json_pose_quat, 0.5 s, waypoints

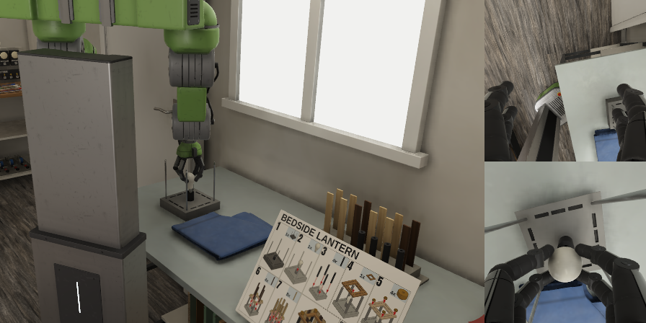R 546 33 128, 0 0 -100, 78 -62 0, 25, tips 18 -21 146, 18 20 146, -18 19 145, -18 -20 145. L 470 423 339, 0 -1 -100, 75 -66 0, 126, tips 18 74 147, 18 -74 147, -18 -74 147, -18 74 147. Base. Camera -1012 -714 826, 89 30 -34, 34 -94 4
{"right": {"position": [0.546, 0.033, 0.128], "rotation": [0.001, 0.900, 0.436, 0.000], "gripper": 0.025, "thumb": [0.018, -0.021, 0.146], "index": [0.018, 0.020, 0.146], "middle": [-0.018, 0.019, 0.145], "ring": [-0.018, -0.020, 0.145]}, "left": {"position": [0.470, 0.423, 0.339], "rotation": [0.003, 0.911, 0.413, -0.003], "gripper": 0.126, "thumb": [0.018, 0.074, 0.147], "index": [0.018, -0.074, 0.147], "middle": [-0.018, -0.074, 0.147], "ring": [-0.018, 0.074, 0.147]}, "base": [0.000, 0.000, 0.000]}

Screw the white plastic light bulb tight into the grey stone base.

{"right": {"position": [0.545, 0.031, 0.124], "gripper": 0.010, "thumb": [0.018, -0.009, 0.142], "index": [0.020, 0.003, 0.139], "middle": [-0.016, 0.005, 0.140], "ring": [-0.016, -0.003, 0.140]}, "left": {"position": [0.470, 0.422, 0.339]}}
